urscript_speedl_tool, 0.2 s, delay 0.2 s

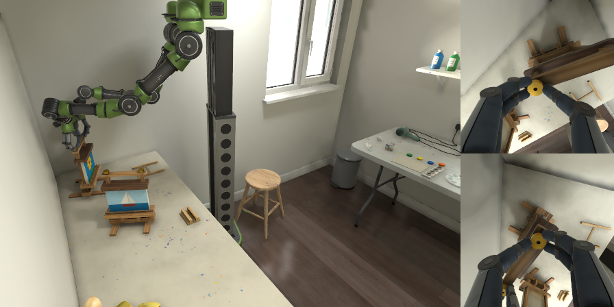R -815 654 1421, -1 100 0, 64 1 77, 17, tips 0 -17 145, 12 16 146, -12 16 146. L -778 654 1280, 0 100 0, 23 0 97, 17, tips 0 17 145, 12 -17 147, -12 -18 146. Base. Camera 955, 1 47 88, 100 -1 0

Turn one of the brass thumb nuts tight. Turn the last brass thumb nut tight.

speedl(in_tool([-0.011, 0.002, -0.001, -0.02, 0.01, -2.06]), a=5) # right
rq_move(211) # right
set_thumb([0.000, 0.000, 0.000]) # right
set_index([0.000, 0.000, 0.000]) # right
set_middle([0.000, 0.000, 0.000]) # right
speedl(in_tool([0.011, -0.001, -0.003, 0.00, -0.01, -2.10]), a=5) # left
rq_move(210) # left
set_thumb([0.000, 0.000, 0.000]) # left
set_index([0.000, 0.000, 0.000]) # left
set_middle([0.000, 0.000, 0.000]) # left
set_base([0.000, 0.000, 0.00])
